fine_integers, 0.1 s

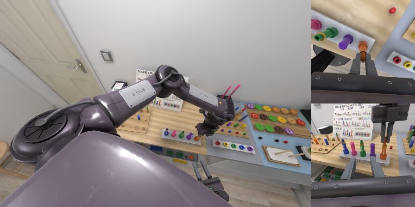R 302 -104 143, 71 67 -22, 69 -73 0, 33. L 481 -66 121, -1 0 -100, 68 -73 -1, 11. Base. Head 34 53. Camera 117 38 769, 50 34 -80, 55 -83 0
30227,-10434,14298,-19965,-7927,-15920,3350,48111,-6630,12052,-29247,-11443,197,1058,0,0,0,5873,9209

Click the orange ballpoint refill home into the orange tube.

30221,-10427,14284,-19974,-7941,-15919,3349,48099,-6614,12023,-29233,-11443,197,2559,-1,0,-1,5867,9209
